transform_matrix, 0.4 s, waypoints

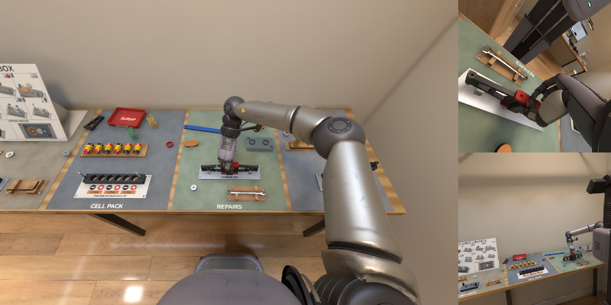R 445 -1 68, 1 0 -100, -95 30 -1, 1, tips 15 29 90, 15 47 92, 6 37 54, -8 36 48. Base. Head 0 56. Camera 123 -2 620, 56 0 -83, 0 -100 0
matrix: -0.299 -0.954 0.007 0.445 -0.954 0.299 0.001 -0.001 -0.003 -0.007 -1.000 0.068; gripper: 0.001; thumb: 0.015 0.029 0.090; index: 0.015 0.047 0.092; middle: 0.006 0.037 0.054; ring: -0.008 0.036 0.048
base: 0.000 0.000 0.000
head: 0.001 0.976

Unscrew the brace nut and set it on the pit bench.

matrix: 0.648 -0.762 0.002 0.443 -0.762 -0.648 0.002 -0.002 0.000 -0.003 -1.000 0.068; gripper: 0.000; thumb: 0.015 0.034 0.087; index: 0.017 0.042 0.088; middle: 0.006 0.036 0.055; ring: -0.008 0.036 0.047
head: 0.000 0.974
